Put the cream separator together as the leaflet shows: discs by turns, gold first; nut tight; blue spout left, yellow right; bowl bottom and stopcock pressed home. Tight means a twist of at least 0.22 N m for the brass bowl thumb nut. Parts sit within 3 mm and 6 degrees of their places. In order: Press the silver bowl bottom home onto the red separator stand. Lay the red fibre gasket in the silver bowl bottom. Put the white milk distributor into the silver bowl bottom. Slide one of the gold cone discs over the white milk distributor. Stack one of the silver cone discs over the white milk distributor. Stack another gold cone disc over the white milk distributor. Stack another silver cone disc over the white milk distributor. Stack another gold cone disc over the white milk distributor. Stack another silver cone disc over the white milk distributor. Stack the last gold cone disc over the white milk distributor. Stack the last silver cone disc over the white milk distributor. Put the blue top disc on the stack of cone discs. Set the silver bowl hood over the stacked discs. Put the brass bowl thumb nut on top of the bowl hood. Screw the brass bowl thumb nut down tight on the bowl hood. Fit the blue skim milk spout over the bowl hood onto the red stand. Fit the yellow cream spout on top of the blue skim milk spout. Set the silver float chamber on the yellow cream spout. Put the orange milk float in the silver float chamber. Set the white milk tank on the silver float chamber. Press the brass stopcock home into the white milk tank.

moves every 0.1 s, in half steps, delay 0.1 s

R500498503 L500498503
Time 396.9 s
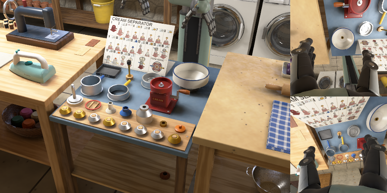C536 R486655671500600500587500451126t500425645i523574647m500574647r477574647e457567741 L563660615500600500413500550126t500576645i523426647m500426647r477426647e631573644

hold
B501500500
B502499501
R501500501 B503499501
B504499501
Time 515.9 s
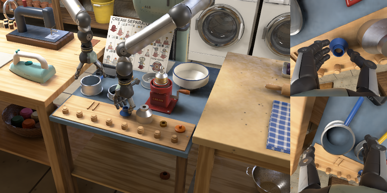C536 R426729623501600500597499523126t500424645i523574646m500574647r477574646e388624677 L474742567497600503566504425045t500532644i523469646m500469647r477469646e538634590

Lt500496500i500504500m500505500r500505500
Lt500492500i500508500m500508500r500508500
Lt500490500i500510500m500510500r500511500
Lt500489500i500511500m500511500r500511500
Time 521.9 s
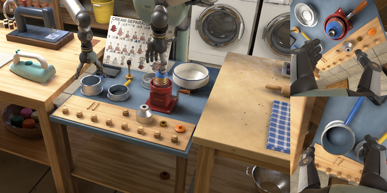C536 R426729623501600500597499523126t500424645i523574646m500574647r477574646e388623677 L512690579496600506535507407101t500559646i523441647m500440647r477441647e584595591

L476504462496538498500m500494499
L475518461497538500500
L475532461497536500500
L476552462497536500500e447520492
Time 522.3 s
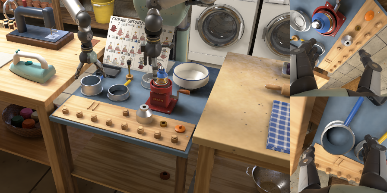C536 R426729623501600500597499523126t500424645i523574646m500574647r477574646e388623677 L506693570499600504507504400114t500566645i523435647m500435646r477435647e574596590

L477568464496536501500
L477584464496534501500e448556480
L480592467497530500500e453572476
L483594472497528500500e460580477
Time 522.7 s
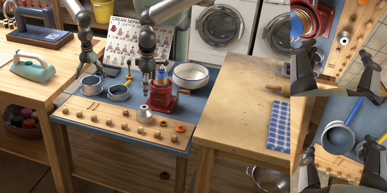C536 R426729623501600500597499523126t500424645i523574646m500574647r477574646e388623677 L501709563500600503484503401115t500567645i523435647m500434646r477435647e566602588

L487588477497524500500e465576483
L491566484497516500500e472558490
L495542491497510500500e477534496
L497518497
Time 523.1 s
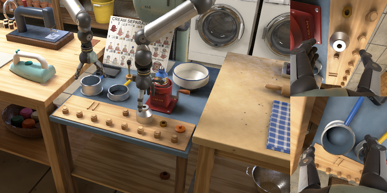C536 R426729623501600500597499523126t500424645i523574646m500574647r477574646e388623677 L497726558501600502469502405115t500567645i523435647m500434646r477435647e558618584

L500504500499502501500
hold
L504498502
L504504502t500498500i500501500m500503501
